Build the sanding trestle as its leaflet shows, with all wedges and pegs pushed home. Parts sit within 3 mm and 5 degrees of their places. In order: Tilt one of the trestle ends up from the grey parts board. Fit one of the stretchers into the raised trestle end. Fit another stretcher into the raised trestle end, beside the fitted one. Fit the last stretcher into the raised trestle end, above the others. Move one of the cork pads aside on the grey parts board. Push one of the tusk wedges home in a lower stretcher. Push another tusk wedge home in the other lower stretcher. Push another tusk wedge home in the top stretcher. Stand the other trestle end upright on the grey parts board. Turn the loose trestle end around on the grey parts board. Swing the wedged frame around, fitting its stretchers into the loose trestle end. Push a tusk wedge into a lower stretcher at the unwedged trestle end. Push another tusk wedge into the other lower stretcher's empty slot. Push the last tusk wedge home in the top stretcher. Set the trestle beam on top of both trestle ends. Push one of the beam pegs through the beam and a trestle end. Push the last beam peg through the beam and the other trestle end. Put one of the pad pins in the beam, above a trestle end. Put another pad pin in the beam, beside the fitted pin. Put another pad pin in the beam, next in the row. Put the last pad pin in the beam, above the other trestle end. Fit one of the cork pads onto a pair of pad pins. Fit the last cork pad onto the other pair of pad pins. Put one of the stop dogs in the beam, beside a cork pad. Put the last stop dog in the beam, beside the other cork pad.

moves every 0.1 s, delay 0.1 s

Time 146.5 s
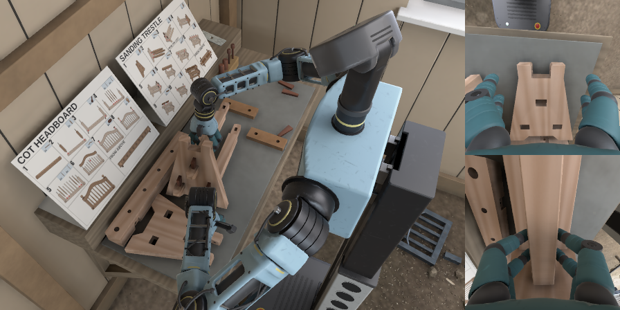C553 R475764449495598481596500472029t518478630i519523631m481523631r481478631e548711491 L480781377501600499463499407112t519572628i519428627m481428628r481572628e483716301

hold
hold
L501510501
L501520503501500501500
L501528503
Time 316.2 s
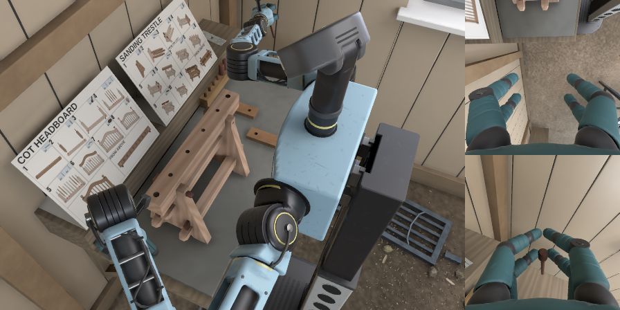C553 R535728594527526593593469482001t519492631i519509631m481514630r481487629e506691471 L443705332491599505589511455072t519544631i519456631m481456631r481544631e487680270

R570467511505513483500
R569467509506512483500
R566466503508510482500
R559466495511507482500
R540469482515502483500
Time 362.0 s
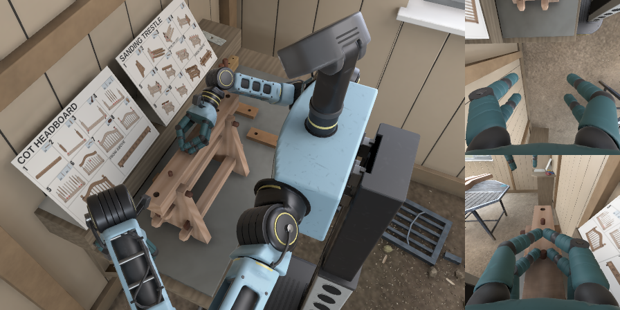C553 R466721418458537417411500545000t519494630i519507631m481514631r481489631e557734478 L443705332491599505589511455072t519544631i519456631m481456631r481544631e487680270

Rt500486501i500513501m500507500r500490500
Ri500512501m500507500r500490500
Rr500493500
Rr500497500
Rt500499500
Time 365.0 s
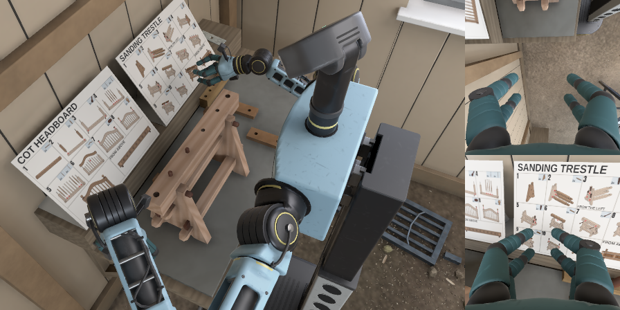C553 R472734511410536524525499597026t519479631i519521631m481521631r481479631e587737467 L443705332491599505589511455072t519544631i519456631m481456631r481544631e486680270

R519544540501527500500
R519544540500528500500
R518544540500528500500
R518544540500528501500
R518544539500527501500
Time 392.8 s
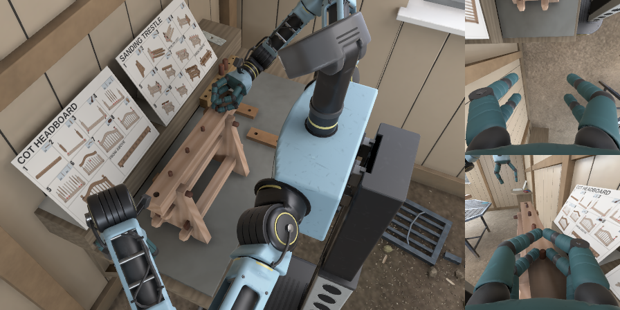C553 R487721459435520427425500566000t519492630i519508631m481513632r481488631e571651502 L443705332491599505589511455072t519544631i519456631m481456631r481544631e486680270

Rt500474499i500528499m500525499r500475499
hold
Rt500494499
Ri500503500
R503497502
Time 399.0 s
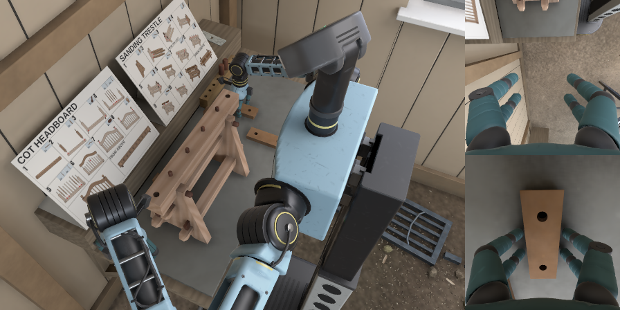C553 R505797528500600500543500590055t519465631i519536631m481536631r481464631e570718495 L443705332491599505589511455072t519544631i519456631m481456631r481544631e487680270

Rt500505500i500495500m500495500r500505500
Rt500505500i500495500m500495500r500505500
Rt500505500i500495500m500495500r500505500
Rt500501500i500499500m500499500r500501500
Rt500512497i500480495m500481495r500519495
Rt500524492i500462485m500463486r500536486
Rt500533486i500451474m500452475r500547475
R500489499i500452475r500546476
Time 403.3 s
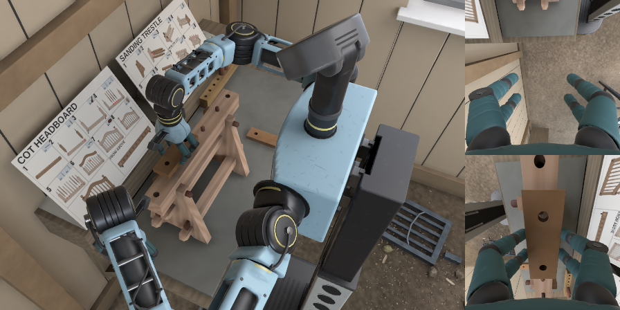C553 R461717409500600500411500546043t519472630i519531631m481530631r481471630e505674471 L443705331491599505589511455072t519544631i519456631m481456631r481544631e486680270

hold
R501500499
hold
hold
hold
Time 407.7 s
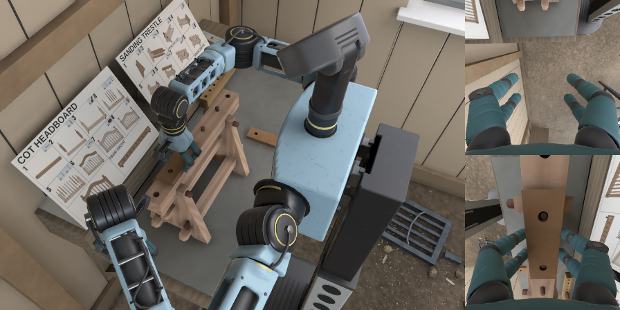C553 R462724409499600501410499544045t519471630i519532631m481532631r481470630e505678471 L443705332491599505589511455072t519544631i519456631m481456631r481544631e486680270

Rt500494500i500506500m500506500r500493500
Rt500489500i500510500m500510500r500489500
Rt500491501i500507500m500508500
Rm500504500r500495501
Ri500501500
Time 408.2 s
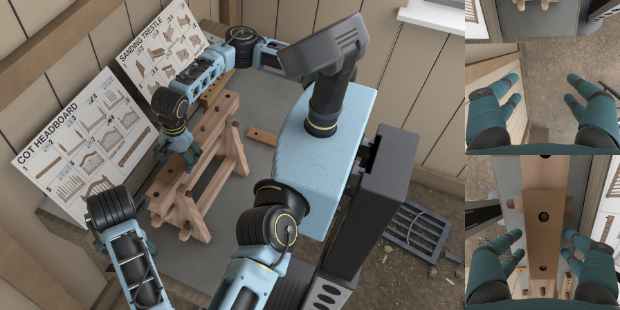C553 R462724408499600501410499544064t519460630i519541631m481540631r481461631e505678471 L443705331491599505589511455072t519544631i519456631m481456631r481544631e486680270

hold
R502493502
R505473504499499501500
R511458510498496502500
R524461522496489504500
R536475535494483505500
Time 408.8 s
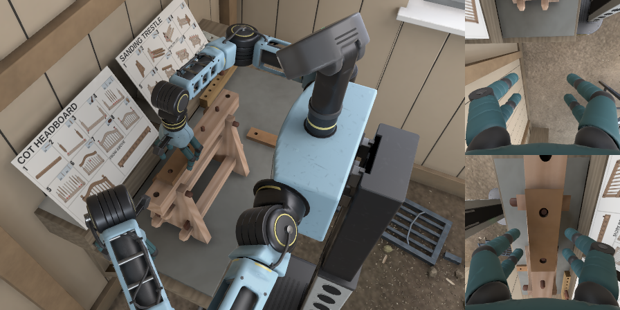C553 R463717410498600499409498542067t519459631i519541631m481541631r481459631e507675475 L443705331491599506589511455072t519544631i519456631m481456631r481544631e486680270

R545489545492479506500
R548497550492478506500
R550502550492477506500e566515557
R550503550492476506500
R550504549492476507500
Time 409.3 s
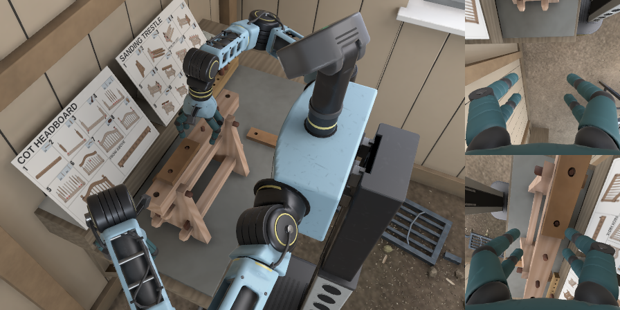C553 R477712425491599488402493519067t519459631i519541631m481541631r481459631e523679493 L443705332491599506589511455072t519544631i519456631m481456631r481544631e486681270

R551503549492476506500
R551504549492476506500
R551505550492476506500
R550509549493476506500
R548514549495475505500
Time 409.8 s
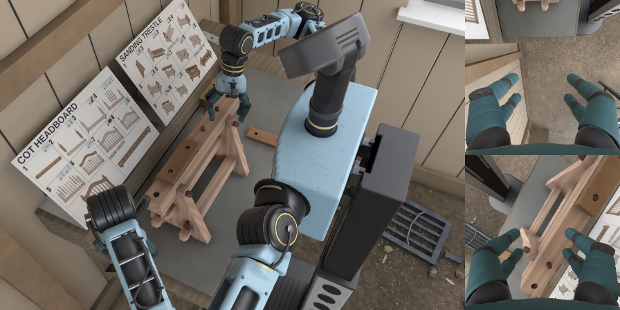C553 R498714445487595472403483486067t519459631i519541631m481541631r481459631e566682507 L443705332491599506589511455072t519544631i519456631m481456631r481544631e486681270

R545523547498475504500
R541533545501474503500
R536544542504475503500
R532553538507476502500
R528559534510477501500
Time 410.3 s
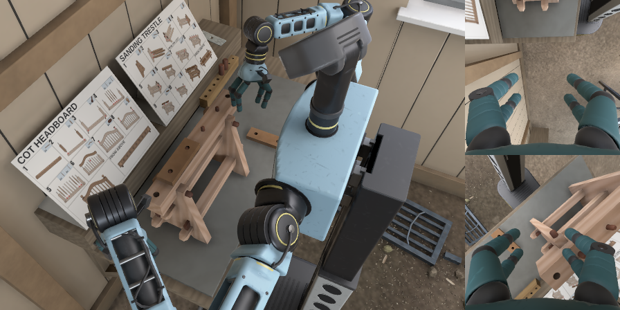C553 R512723461491594467412477458067t519459631i519541631m481541631r481459631e590677503 L443705332491599506589511455072t519544631i519456631m481456631r481544631e486680270

R525562531513478501500
R523564530514478501500
R522565529514479501500
R522565528514479501500
R522565528514479501500
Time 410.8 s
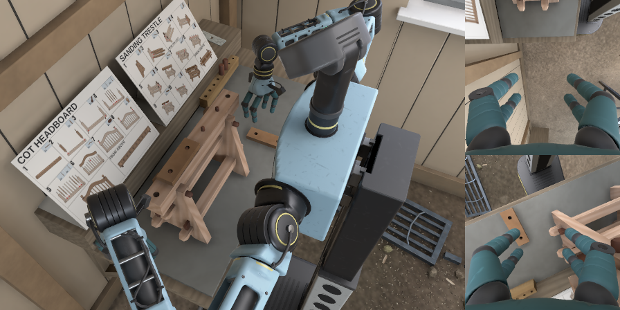C553 R522747474498598478430483431067t519459631i519541631m481541631r481459631e596674501 L443705332491599505589511455072t519544631i519456631m481456631r481544631e486680270

R522565528514479501500
R521565527514480501500
R517565522512483501500
R513559516509487501500
R508541508
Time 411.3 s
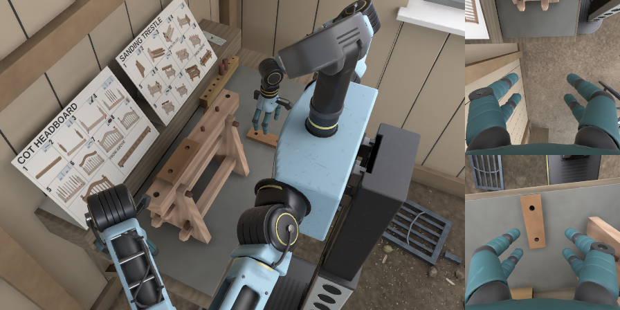C553 R530776486500600496453497412067t519459631i519541631m481541631r481459631e592680502 L443705332491599505589511455072t519544631i519456631m481456631r481544631e486680270

R505522503503496501500
hold
hold
hold
hold
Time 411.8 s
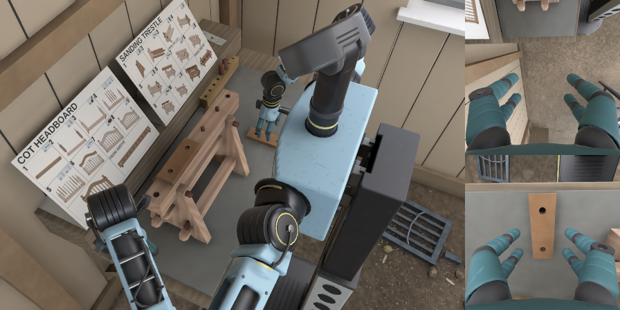C553 R531783488500600500457499410067t519459631i519541631m481541631r481459631e591682503 L443705332491599505589511455072t519544631i519456631m481456631r481544631e486680270

R500500500
hold
R500507500
R499516500500500499500
R499523500
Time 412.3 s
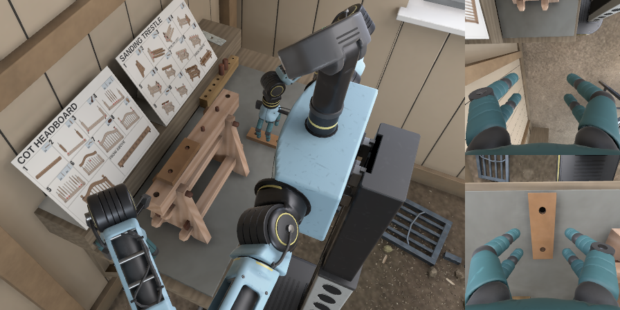C553 R531785488500600500457500410067t519459631i519541631m481541631r481459631e590683503 L443705332491599505589511455072t519544631i519456631m481456631r481544631e486680270

R499526500
R500526500
R501526499
R501520499
R502513499
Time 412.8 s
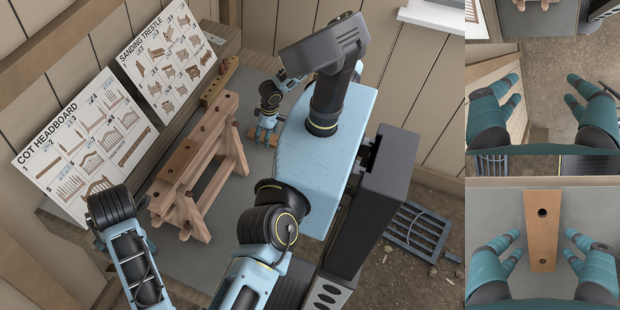C553 R531795488501600499457500410067t519459631i519541631m481541631r481459631e586689504 L443705332491599505589511455072t519544631i519456631m481456631r481544631e486680270

hold
hold
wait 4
R499499499
hold
hold
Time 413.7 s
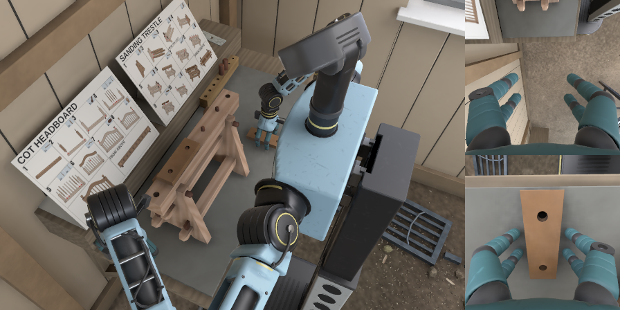C553 R531797488500600500457500410067t519459631i519541631m481541631r481459631e585691504 L443705332491599505589511455072t519544631i519456631m481456631r481544631e486680270

R500500499
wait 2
Rt500502500i500498500m500497500r500502500
Rt500505500i500495500m500495500r500504500
Rt500505500m500495500r500504500
Rt500505500i500495500m500495500r500505500
Rt500505500i500495500m500495500r500505500
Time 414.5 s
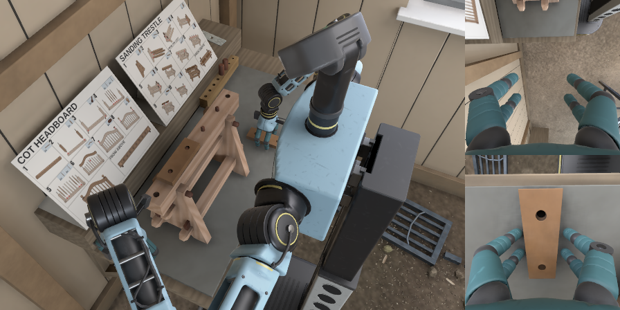C553 R530797488500600500457500410059t519463631i519538631m481538631r481462631e585691504 L443705332491599505589511455072t519544631i519456631m481456631r481544631e486680270

Rt500505500i500495500m500495500r500505500
Rt500505500i500495500m500495500r500505500
Rt500505500i500495500m500495500r500505500
Rt500501500i500495500m500495500r500505500
Rt500503499r500505499
Rt500516496i500476494m500476494r500524493
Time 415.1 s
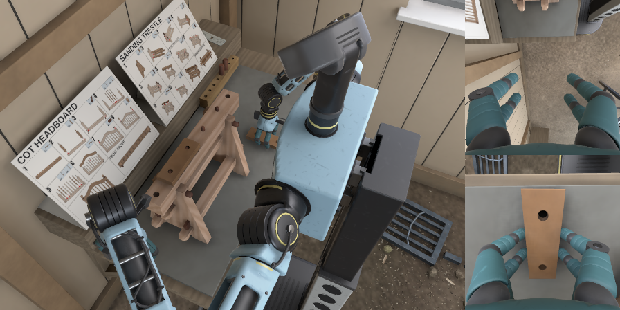C553 R530797488500600500457500410047t519469631i519532631m481532631r481468632e585691504 L443705332491599505589511455072t519544631i519456631m481456631r481544631e486680270

Rt500528490i500460483m500460483r500541482
R501499499t500533487i500452475m500452475r500548475
R501486499r500546475
R501469500
R502451502499503500500
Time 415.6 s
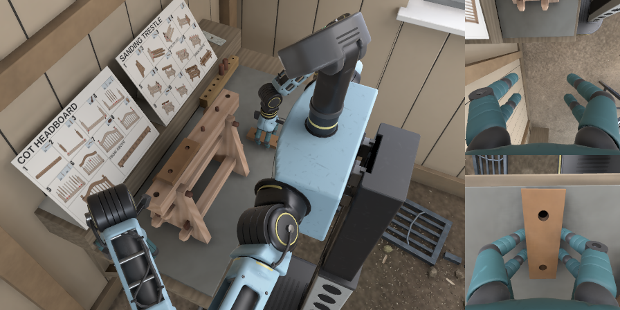C553 R531796488500600500457500410043t519472630i519531631m481530631r481471631e585690504 L443705332491599505589511455072t519544631i519456631m481456631r481544631e486680270

R503439504497506498500
R505433506495510497500
R506429508493513495500e527467489 Le501500500
R506427509492516495500e526472487
R507426510491517495500
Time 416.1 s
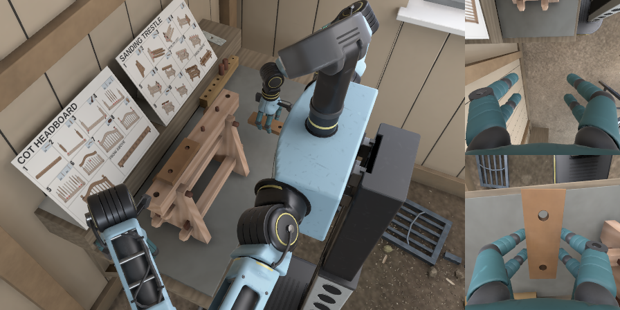C553 R532771490503600495448497415043t519472630i519531631m481530631r481471631e596675501 L443705332490599505589511455072t519544631i519456631m481456631r481544631e486680270

R507426508490518495500
R506427507490518495500
R501428501491520495500
R496430494493522495500
R488436483496524496500
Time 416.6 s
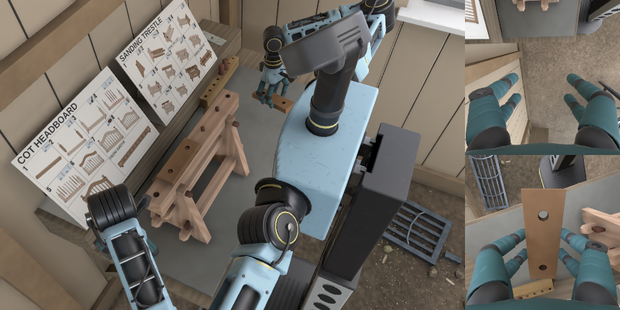C553 R533746493506598484430493429043t519472630i519531631m481530631r481471631e603669496 L443705332491599505589511455072t519544631i519456631m481456631r481544631e487680270

R482445473499525497500
R476455462501525499500
R471463455503525499500
R468469451504525500500
R466472448505525500500
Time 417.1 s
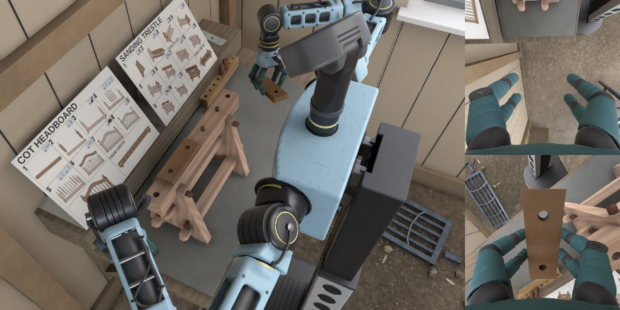C553 R526725483503598481411494455043t519472630i519531631m481530631r481471631e600670498 L443705332491599505589511455072t519544631i519456631m481456631r481544631e487680270

R465474447506526501500
R464475447506526501500
R463477449506526501500
R462479453506525501500
R460483459505525500500e412511499
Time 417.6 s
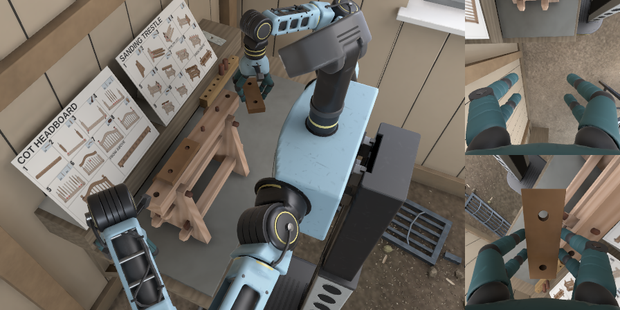C553 R511714461498600490401497490043t519472630i519531631m481530631r481471631e569682507 L443705332490599505589511455072t519544631i519456631m481456631r481544631e487680270

R459487466505525500500e424498494
R456493475504525499500e435486489
R455497483503526499500e448482488
R452503491503526498500t500530488i500452474m500453474r500545476e456481487 Le499499500
R452507495502526498500e461483485
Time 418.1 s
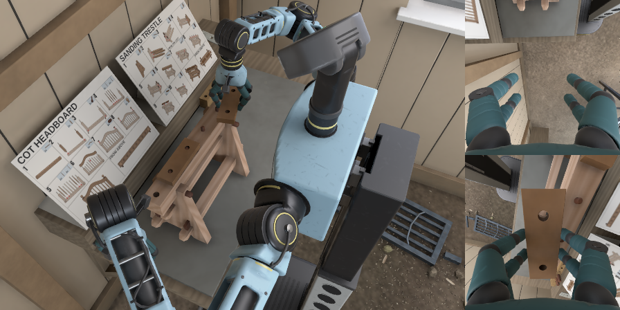C553 R495710450498600497402499520043t519472630i519531631m481530631r481471631e546680505 L443705332490599505589511455072t519544631i519456631m481456631r481544631e486680270

R461514498502520499500e473491489
R474521500501513500500
R488522501501507501500
R496515501
R500508501
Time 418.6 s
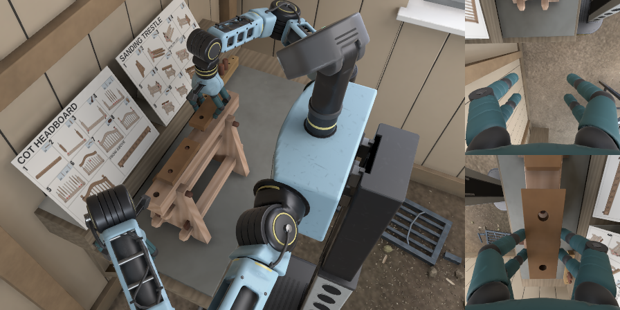C553 R481716449501600500410501544043t519472630i519531631m481530631r481471631e535677501 L443705331491599505589511455072t519544631i519456631m481456631r481544631e487680270

hold
hold
hold
hold
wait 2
R503500501
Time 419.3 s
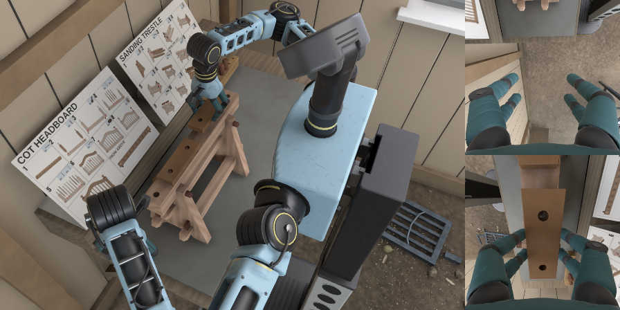C553 R481718449500600500411500545043t519472630i519531631m481530631r481471631e536678501 L443705332491599505589511455072t519544631i519456631m481456631r481544631e487680270

hold
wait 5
R502500500
R502502499500499501500
R502504499
R501506499500499502500
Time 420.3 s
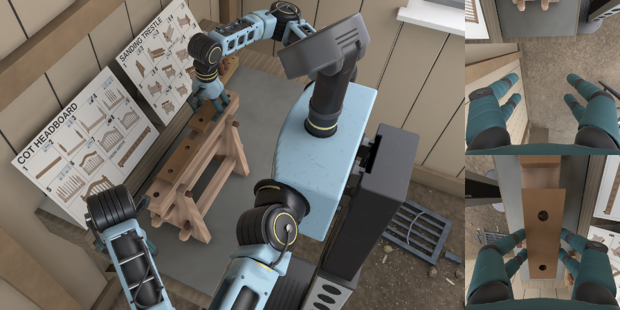C553 R481719449499600500410499544043t519472630i519531631m481530631r481471631e536678501 L443705332491599505589511455072t519544631i519456631m481456631r481544631e487680270

R501506499
R501507500
R502506500
R502507500
R502507500
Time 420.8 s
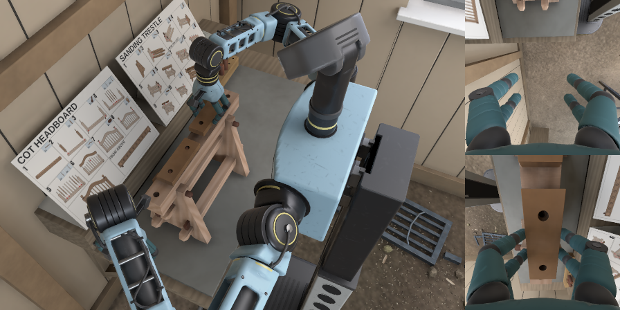C553 R481721449498600500410498544043t519472630i519530631m481530631r481471631e537679501 L443705332491599505589511455072t519544631i519456631m481456631r481544631e487680270

R501509501
R501500501
hold
hold
R501500501
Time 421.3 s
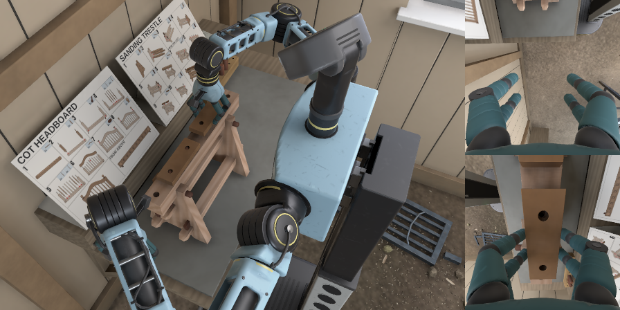C553 R481721449498600500410498544043t519472630i519531631m481530631r481471631e536679501 L443705332491599505589511455072t519544631i519456631m481456631r481544631e486680270

hold
hold
R502496500
R501492500
R501491501t500531487i500453475m500453475r500546475
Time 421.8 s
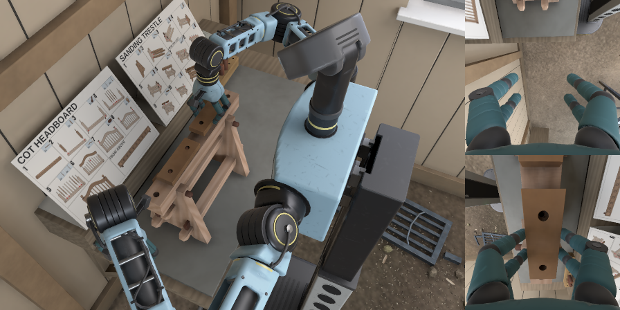C553 R481720449498600500410498544043t519472630i519531631m481530631r481471631e536679501 L443705332491599505589511455072t519544631i519456631m481456631r481544631e486680270

hold
hold
R502498500
hold
hold
hold
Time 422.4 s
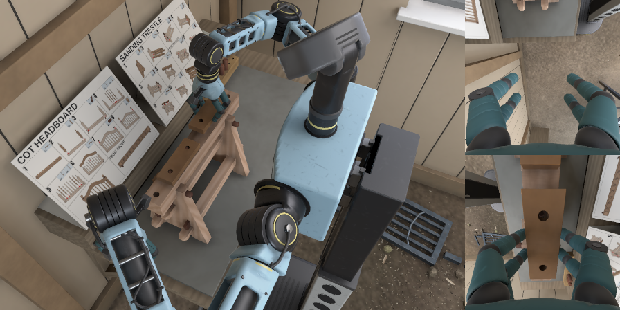C553 R481718449498600500410498544043t519472630i519531631m481530631r481471631e536678501 L443705332491599505589511455072t519544631i519456631m481456631r481544631e487680270

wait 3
R502501500
R503502500
R504504501501499500500
R504505501
R504506501
R503506500
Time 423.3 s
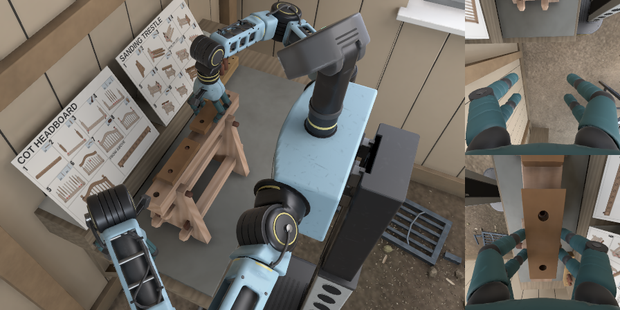C553 R482720449498600501410498543043t519472630i519531631m481530631r481471631e537679501 L443705332491599505589511455072t519544631i519456631m481456631r481544631e487680270

R502506500
R501506500
R501507500
R501507500
R502507500
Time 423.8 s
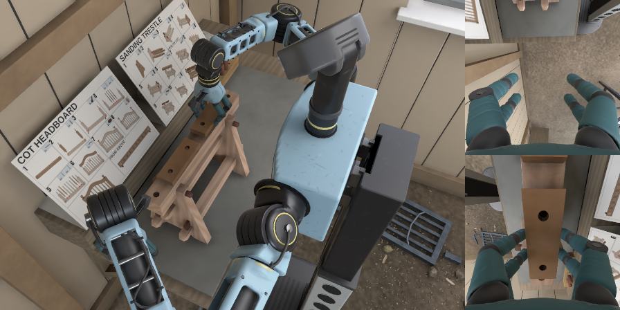C553 R482722449498600501410498543043t519472630i519531631m481530631r481471631e537680501 L443705332491599505589511455072t519544631i519456631m481456631r481544631e487680270

R502507500
R502507500
R501506500500500501500
R501505501
hold
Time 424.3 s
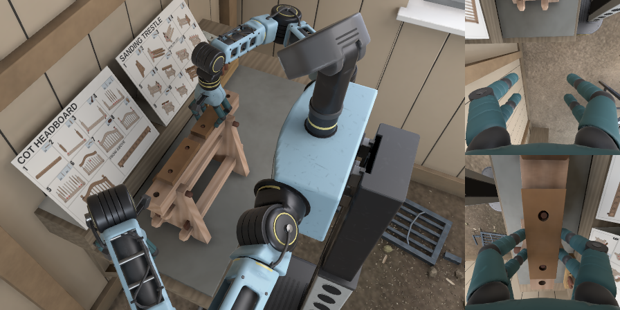C553 R482724449498600501410497543043t519472630i519531631m481530631r481471631e537681501 L443705332491599505589511455072t519544631i519456631m481456631r481544631e487680270

R501500501
hold
hold
hold
R501500500
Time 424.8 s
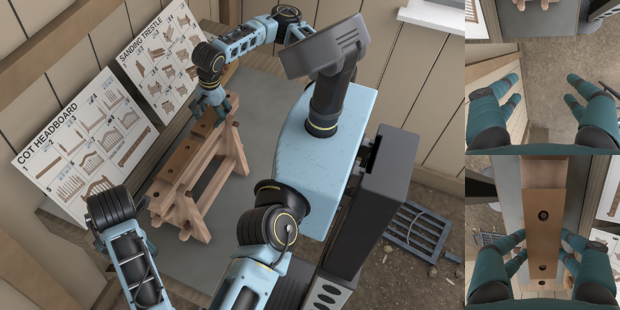C553 R482724449498600501410497543043t519472630i519531631m481530631r481471631e538681501 L443705332491599505589511455072t519544631i519456631m481456631r481544631e486680270

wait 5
Rt500518495i500471490m500471490r500528490
Rt500502500i500497500m500497500r500503500
Rt500498500i500502500m500502500r500498500
Rt500496500i500504500m500504500r500496500
Rt500495500i500504500m500504500r500495500
Rt500494501i500504500m500504500r500494500
Rt500496501i500502500m500502500r500496500
Rr500498500
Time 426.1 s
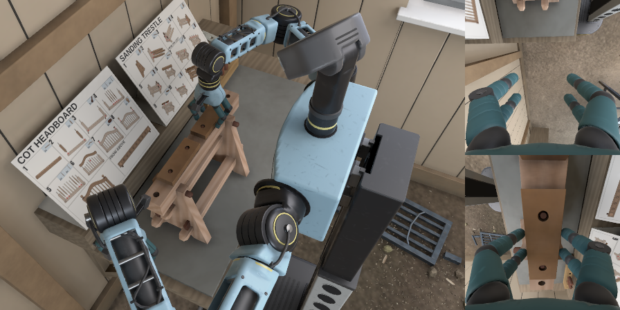C553 R482725449497600501410497543056t519464631i519536631m481536631r481464631e537681501 L443705332491599505589511455072t519544631i519456631m481456631r481544631e487680270

R502489501
R501467501498500500500
R499450502494501502500
R496445503488502504500
R494450504482502506500
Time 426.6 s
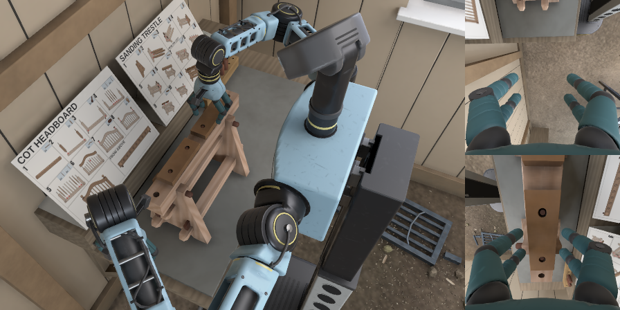C553 R481715449496600498410498544057t519463631i519537631m481536631r481464631e538677502 L443705332491599505589511455072t519544631i519456631m481456631r481544631e487680270

R493456505478503507500
R492461506475503508500
R491463507475503508500
R491464507474503509500
R491464506475503509500
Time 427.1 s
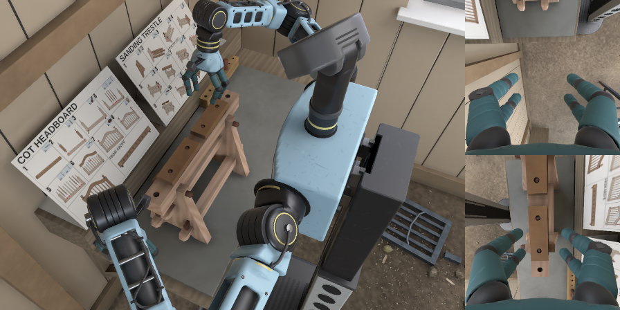C553 R478700450488595472411502546057t519463631i519537631m481536631r481464631e544677504 L443705332491599506589511455072t519544631i519456631m481456631r481544631e487680270

R491466506475504509500
R491468508475505509500e519504505
R491472512476507509500
R492479518477510510500
R494489524480513511500
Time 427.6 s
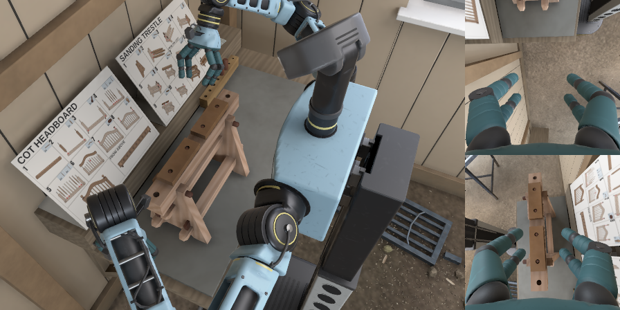C553 R473686453474577442414509550057t519463631i519537631m481536631r481464631e553679506 L443705332491599506589511455072t519544631i519456631m481456631r481544631e487680270

R496501531484517511500
R498511536488520510500
R500518539491523509500
R501523542493524508500
R501527542494525508500
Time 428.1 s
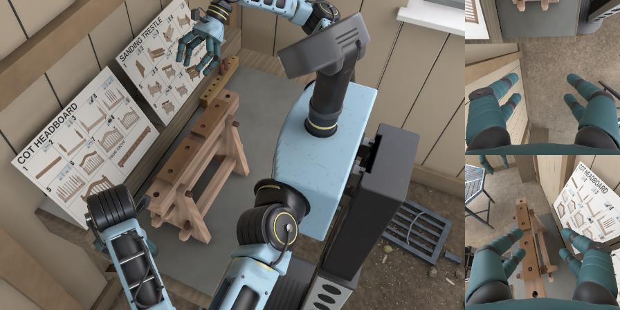C553 R471687465450560438427510568057t519463631i519537631m481536631r481464631e572682507 L443705332491599506589511455072t519544631i519456631m481456631r481544631e487680270

R501528543495525508500
R501529543495525508500
R501529543495525508500
R501528543495525508500
R501528543495526507500
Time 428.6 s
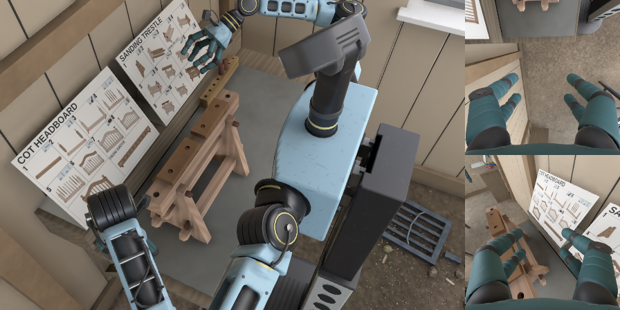C553 R470697481428550452449509586057t519463631i519537631m481536631r481464631e586679505 L443705332491599505589511455072t519544631i519456631m481456631r481544631e486680270

R501528542495526507500
R501529542495526507500
R500529542495525508500
R500529542495525508500
R500528542495525508500
